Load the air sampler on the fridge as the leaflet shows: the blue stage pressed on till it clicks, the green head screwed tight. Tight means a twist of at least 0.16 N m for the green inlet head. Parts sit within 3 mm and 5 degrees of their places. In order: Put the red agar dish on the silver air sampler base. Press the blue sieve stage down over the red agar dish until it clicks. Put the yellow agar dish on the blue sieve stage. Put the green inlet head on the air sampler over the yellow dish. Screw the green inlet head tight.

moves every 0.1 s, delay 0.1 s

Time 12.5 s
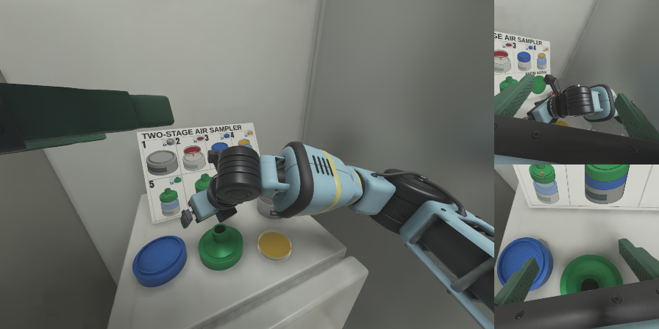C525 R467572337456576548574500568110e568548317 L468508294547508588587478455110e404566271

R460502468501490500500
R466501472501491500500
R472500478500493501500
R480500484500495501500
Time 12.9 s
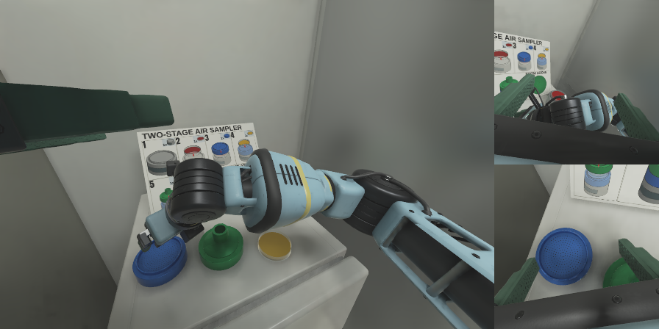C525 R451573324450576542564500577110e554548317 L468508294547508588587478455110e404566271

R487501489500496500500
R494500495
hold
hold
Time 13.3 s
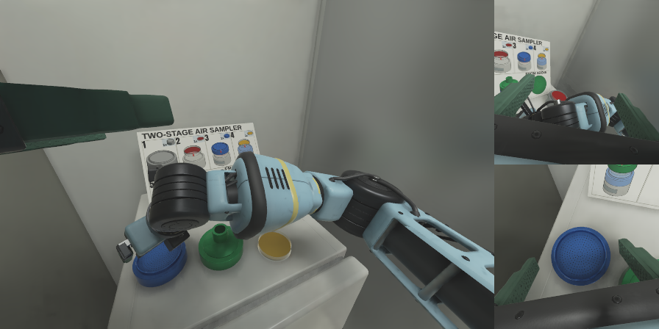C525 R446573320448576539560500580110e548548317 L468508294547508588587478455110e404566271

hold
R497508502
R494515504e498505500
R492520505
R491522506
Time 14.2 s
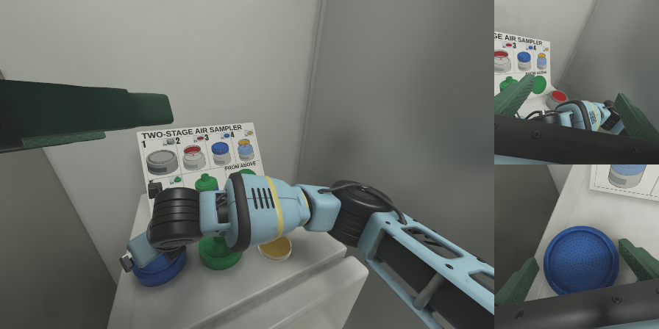C525 R442585323448576539560500580110e546553316 L468508294547508588587478455110e404565271

R499506500
hold
hold
R500499500
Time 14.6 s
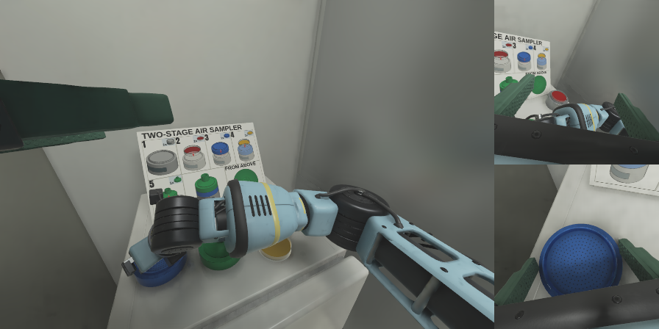C525 R441588324448576539560500580110e546555316 L468508294547508588587478455110e404565271

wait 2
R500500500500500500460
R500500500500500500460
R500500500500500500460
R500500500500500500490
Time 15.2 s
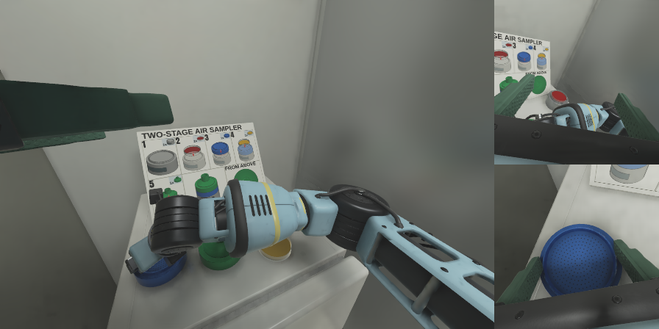C525 R441588324448576539560500580098e546555316 L468508294547508588587478455110e404566271

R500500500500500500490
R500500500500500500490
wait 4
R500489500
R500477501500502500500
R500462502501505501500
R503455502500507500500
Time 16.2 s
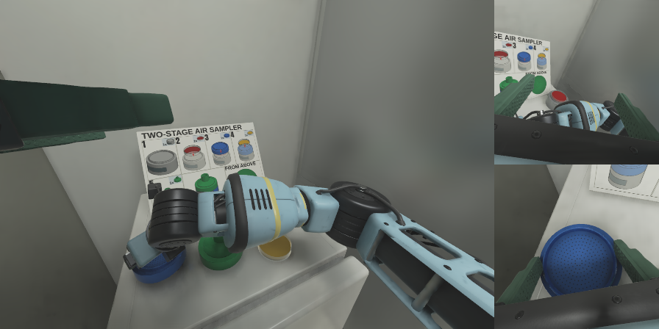C525 R441583324448576540561500579098e545552316 L468508294547508588587478455110e404565271

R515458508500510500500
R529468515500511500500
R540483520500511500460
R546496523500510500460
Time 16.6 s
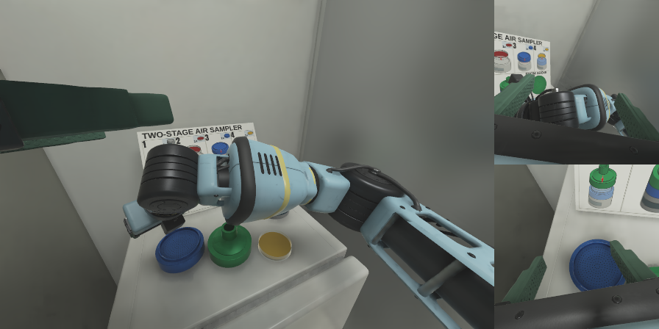C525 R446568326453575546570500572088e547543316 L468508294547508588587477455110e404566271

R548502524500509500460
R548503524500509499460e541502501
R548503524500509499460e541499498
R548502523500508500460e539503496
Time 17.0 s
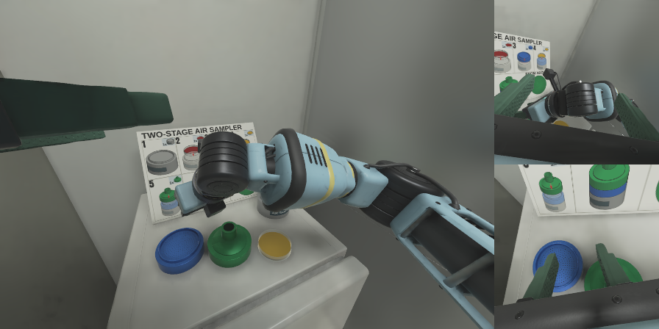C525 R468565337461575553581500559046e564543317 L468507294547508588587478455110e404565271

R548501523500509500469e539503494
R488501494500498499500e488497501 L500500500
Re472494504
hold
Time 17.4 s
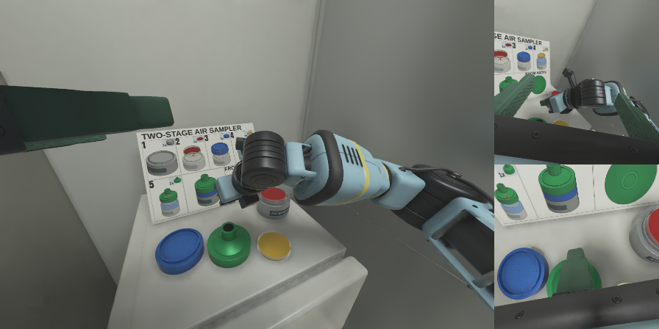C525 R480566344465575556585500553000e573544316 L468508294548508588587478455110e403566271

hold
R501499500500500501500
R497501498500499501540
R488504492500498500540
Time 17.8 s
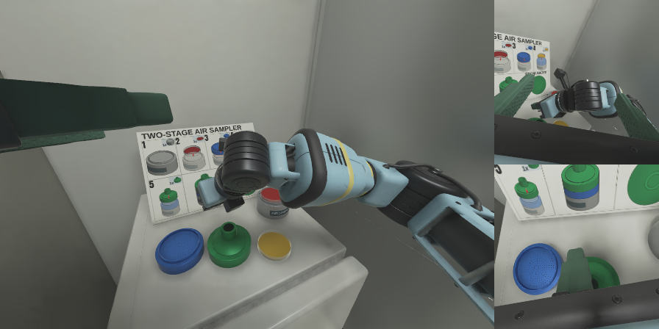C525 R476566341464575555583500555000e570543317 L468508294547508588587478455110e403565271

R480506486500497500540
R472510479499496500540
R467512476499495500540
R469511477500495500540
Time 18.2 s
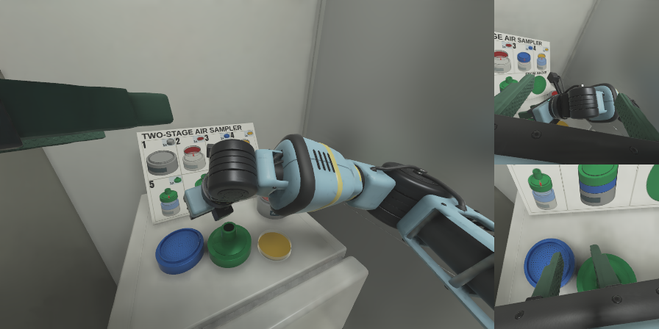C525 R468568336461575553581500559045e564544317 L468508294547508588587478455110e404565271

R475509481500496501540
R482506487500497501536
R489504492
R495502496
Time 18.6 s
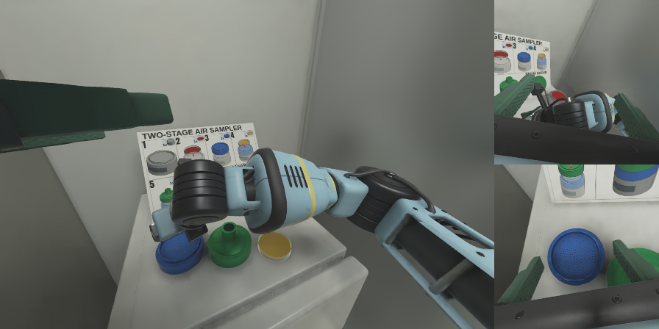C525 R457572327458575550577501564103e554546317 L468508294547508588587478455110e404565271

hold
hold
R498507503
R495515506
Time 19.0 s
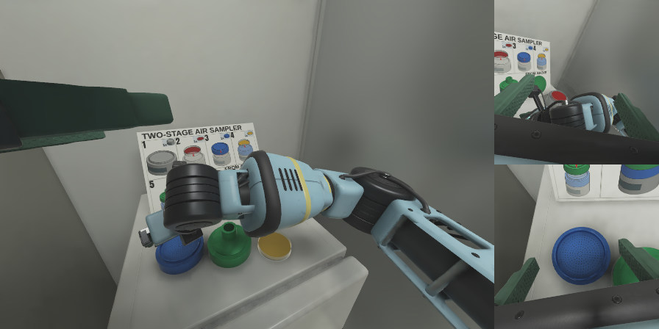C525 R455573326457575550577501564110e553546317 L468508294547508588587478455110e404565271

R493521508
R493523508
R494522507
R496519505
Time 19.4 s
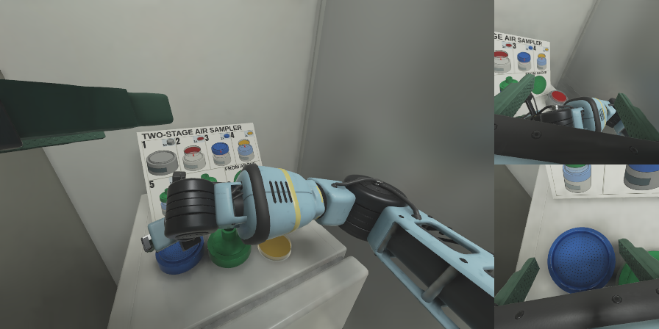C525 R453581329457575550577501564110e551551317 L468508294547508588587478455110e404565271

R497514503
R498511501
R499506501
hold
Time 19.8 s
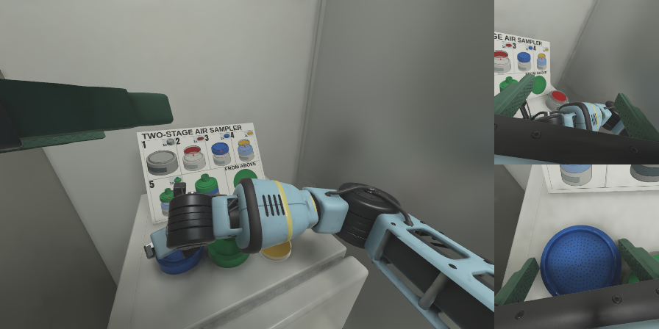C525 R451588331457575550577501564110e550555317 L468508294547508588587478455110e404565271

hold
hold
R500499500500500500460
R500499500500500500460
R500500500500500500460
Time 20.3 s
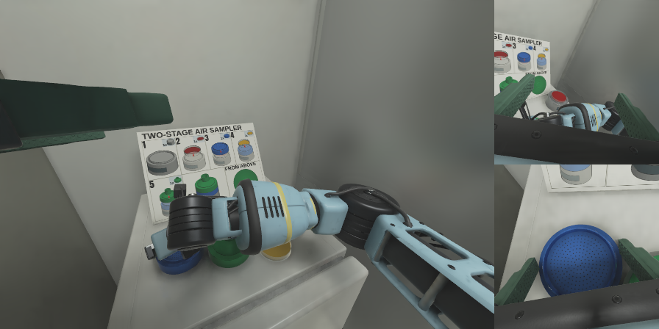C525 R451588331457575550577501564108e550555317 L468508294547508588587478455110e404565271

R500500500500500500490
R500500500500500500490
R500500500500500500490
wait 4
R500491500
R500482500
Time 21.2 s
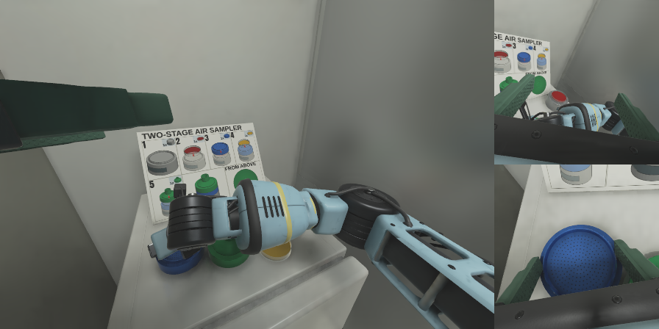C525 R451588331458575550577501564099e550555317 L468508294547508588587478455110e404565271

R500475500
R500475499
R500479500
R500487500
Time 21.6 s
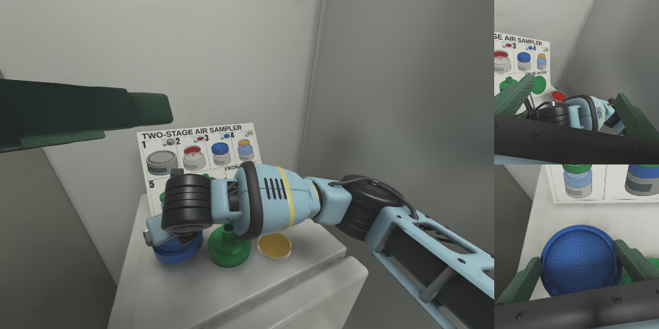C525 R451578331457575550577501564099e550550317 L468508294547508588587478455110e404565271

R500493500
hold
hold
R500488500500501500500
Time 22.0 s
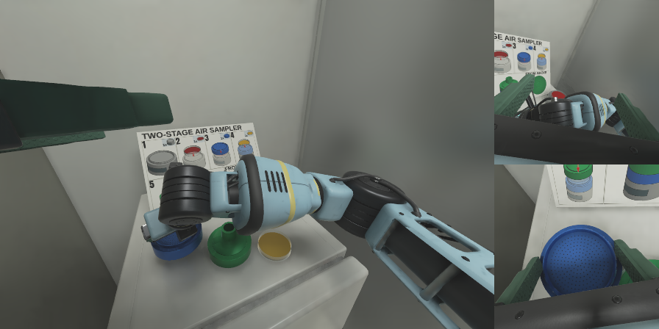C525 R451576331457575550577501564099e550548317 L468508294547508588587478455110e404565271

R502475501500503500500
R511465506500505500500
R523465511500507500500e515479500
R537476517500508500500e527485501
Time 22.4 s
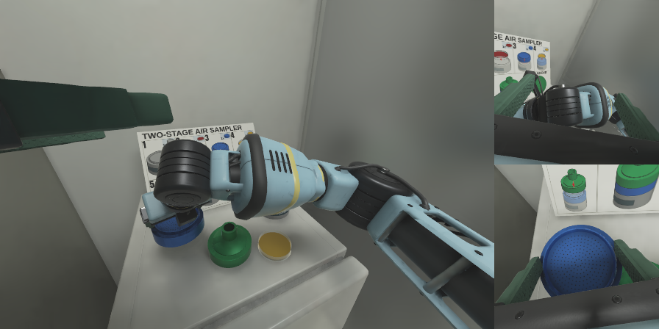C525 R455565333460575552580501560099e550543317 L468508294547508588587477455110e404565271

R547490521500508500500e539497502
R551497524500508500500e543502500
R551499524500507500500
R550499523501507500500
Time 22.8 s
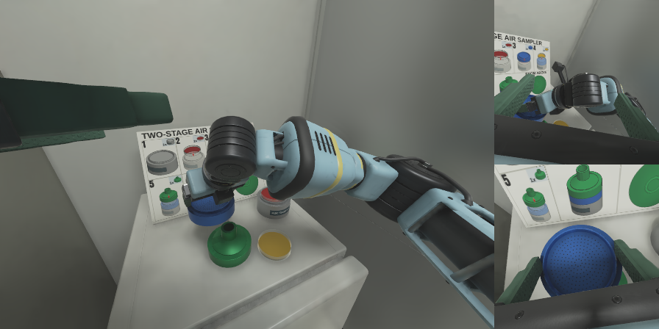C525 R475561342466575557587501550099e565542317 L468508294547508588587478455110e404566271

R551503522500507499500
R551499523500508500500
R551500523500508500500
R549504522500507500500
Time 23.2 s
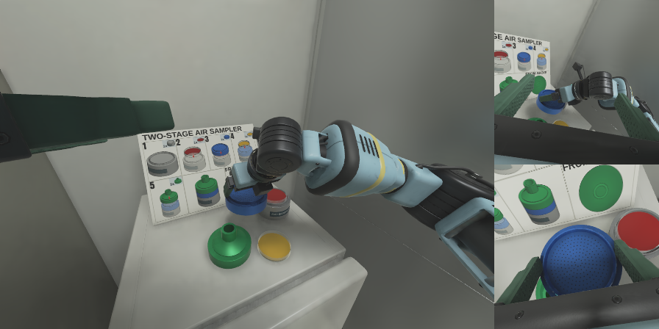C525 R497562352473575560592501540099e583544315 L468509294548508588587478455110e403567271

R547509521500507500500
R541513518500506499500
R533514515500505499500
R523511510500503500500
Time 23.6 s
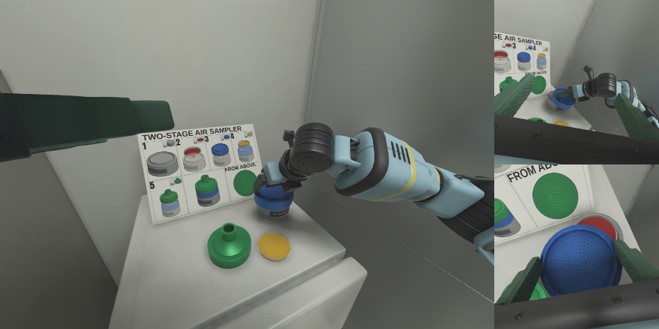C525 R516566361479575562595501531099e598548309 L468509294547508588587478455110e403567271

R514507506500502500500
R506503502
hold
R500499500
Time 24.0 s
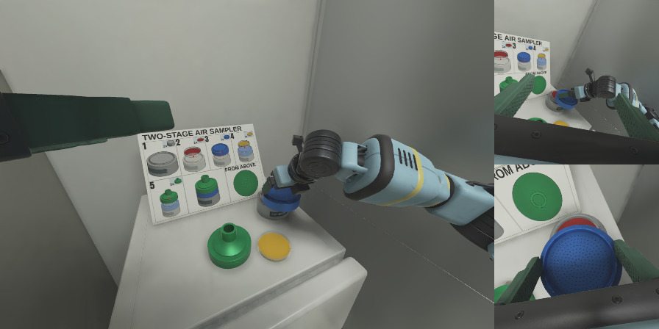C525 R521569364481576563596500529099e603550307 L468509294547508588587478455110e403567271

hold
R500499501
R497499508
R495500517
R493501524
R492502526
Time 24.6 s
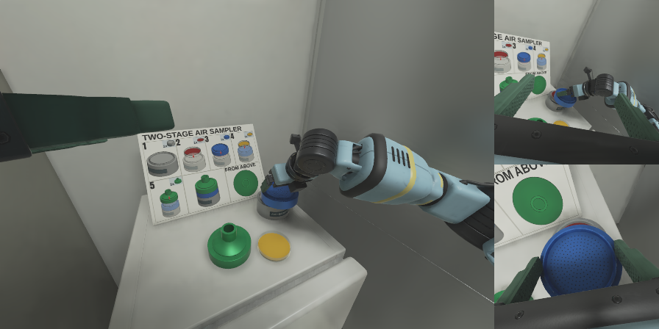C525 R520569368481576563596500529099e600550308 L468509294547508588587478455110e403567271

R494506519
R497510510
R499511503
R501509500
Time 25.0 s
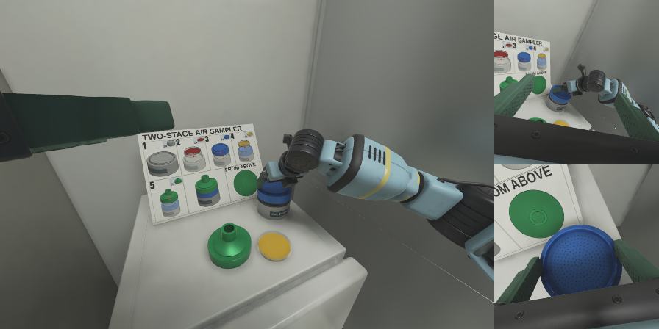C525 R518572376481576563596501529099e596551310 L468509294547508588587478455110e403567271

R501508500
R500507500
hold
hold
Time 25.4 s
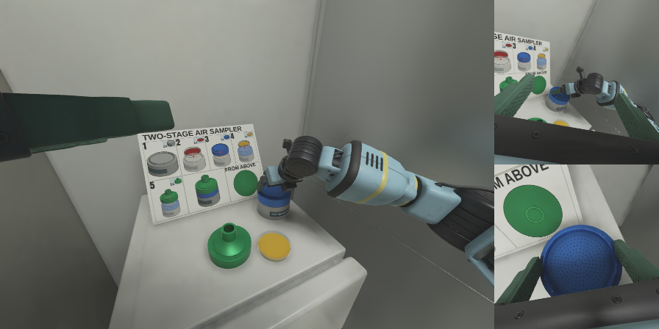C525 R518575376480575563596501529099e597553310 L468509294547508588587478455110e403567271

R500502500
R500500500
hold
hold
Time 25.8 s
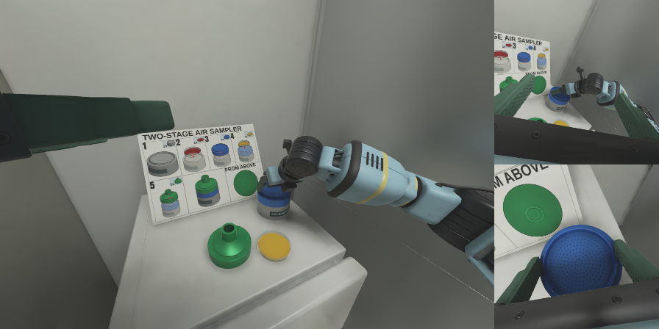C525 R518575376481575563596501529099e597553310 L468509294547508588587478455110e403567271

R500500501500500500514
hold
hold
hold
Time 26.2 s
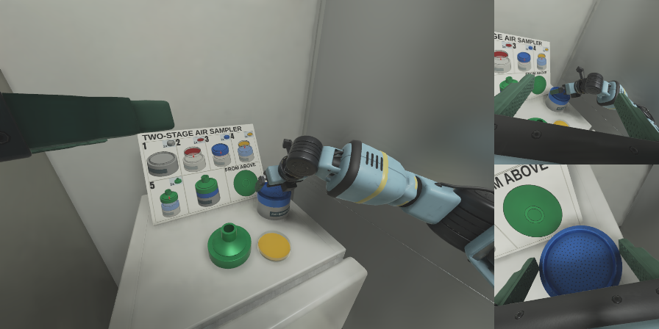C525 R518575376480575563596501529110e596553310 L468509294547508588587478455110e403567271

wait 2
R501489496
R501480492500499500500
R501483482500494500500
R500494472500489499500
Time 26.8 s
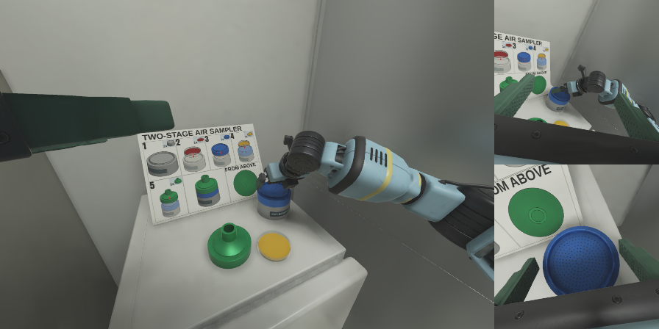C525 R518571375480575563596501529110e597551310 L468509294547508588587478455110e403567271

R499503465500485499500
R498509461499482500500e523501486
R498512459499481500500
R498512458499481500500
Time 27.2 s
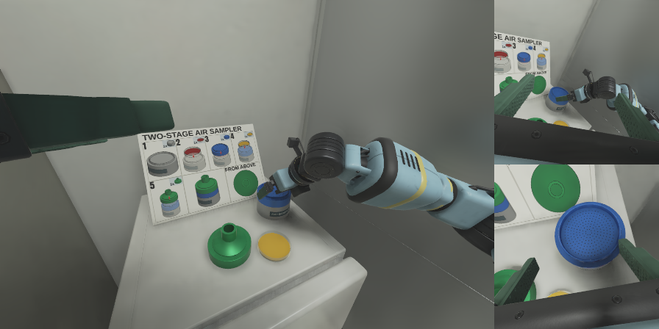C525 R518571360468576557587500549110e606552305 L468509294548508588586477455110e403567271

R498513458499482499500
R499512459499482499500
R499510464499484500500
R499508471499487500500
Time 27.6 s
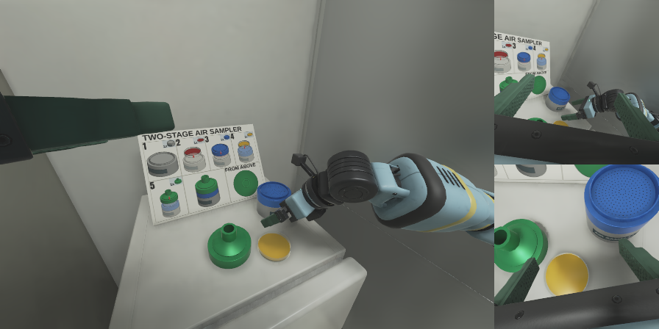C525 R517577342455576546571499571110e615554298 L468509294548508588586478455110e403567271

R499506479499491500500
R500504486499494500500
hold
R500501498
